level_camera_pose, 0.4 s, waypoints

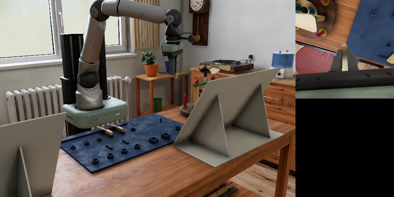R 109 206 1201, 2 100 4, -48 4 -88, 11. Base. Camera 431, 0 26 96, 100 1 0
R527551550502600504452504412011 B500500500

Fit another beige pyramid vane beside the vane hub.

R549539566501600505467505406000
